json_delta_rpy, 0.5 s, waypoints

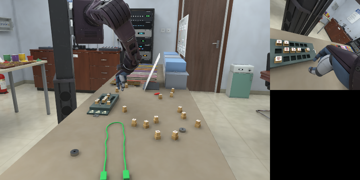R 173 -225 84, -1 -1 -100, -30 95 -1, 12, tips 12 22 104, 12 57 105, 5 36 62, -8 34 55, -18 33 50. Base. Camera -68 -1168 359, 31 91 -28, 95 -32 1

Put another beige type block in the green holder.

{"arm": {"position": {"x": 85.6, "y": 0.0, "z": 5.1}, "rotation": {"roll": 0.3, "pitch": -0.2, "yaw": -35.6}, "grip": 0.15, "thumb": {"thumb_x": 0.1, "thumb_y": -0.2, "thumb_z": -0.3}, "index": {"index_x": -0.1, "index_y": -0.4, "index_z": 0.0}, "middle": {"middle_x": -0.4, "middle_y": 0.4, "middle_z": -0.6}, "ring": {"ring_x": 0.0, "ring_y": 0.0, "ring_z": -0.7}, "little": {"little_x": 0.2, "little_y": 0.0, "little_z": 0.1}}, "base": {"forward": -0.1, "left": -0.2, "turn_left": 0.0}}
